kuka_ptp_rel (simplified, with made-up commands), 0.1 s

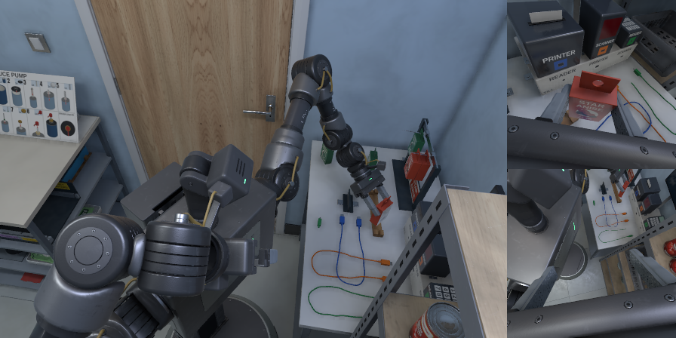R joints 153 32 -70 100 -70 71 -95, 236 -83 632, -9 54 -83, 84 49 23, 110. L joints 37 126 -94 133 20 3 -100, 315 547 176, 81 -16 -56, -19 -98 1, 57. Torso joints 751. Base. Camera 446 -288 1160, -43 52 -74, 76 64 0

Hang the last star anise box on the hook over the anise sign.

L: PTP_REL {A1 0.43, A2 1.25, A3 -1.17, A4 -0.43, A5 0.77, A6 -1.75, A7 2.01}
L: GRIP(54.6)
